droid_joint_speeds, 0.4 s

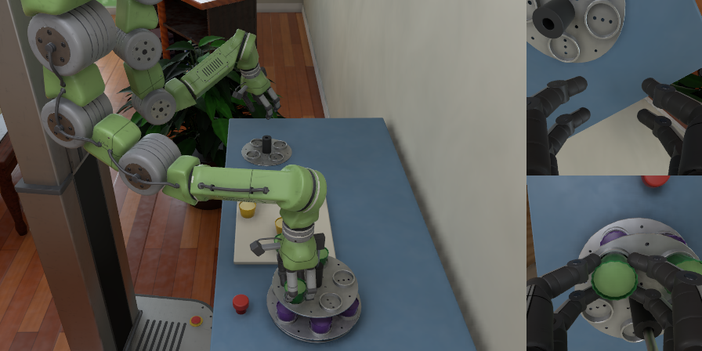R joints 15 -11 62 50 136 125 13, 497 -304 110, 0 1 -100, -31 95 0, 25, tips 18 -20 146, 18 21 146, -18 21 146, -18 -21 146. L joints 42 -13 10 119 137 118 60, 344 451 111, 21 27 -94, -79 61 0, 54, tips 19 35 147, 18 -35 147, -18 -34 147, -18 34 147. Torso joints 817. Base. Camera 518 -1054 919, -9 81 -58, 99 12 0

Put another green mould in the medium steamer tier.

[0.00, 0.00, -0.04, 0.01, 0.03, -0.05, 0.03, 0.80, 0.000, -0.021, 0.007, 0.000, 0.033, 0.010, 0.000, 0.033, 0.009, 0.000, -0.033, 0.010, 0.00, 0.00, 0.00, 0.00, 0.00, 0.00, 0.00, 0.58, 0.000, 0.000, 0.000, 0.000, 0.000, 0.000, 0.000, 0.000, 0.000, 0.000, 0.000, 0.000, 0.000, 0.000, 0.000, 0.000]
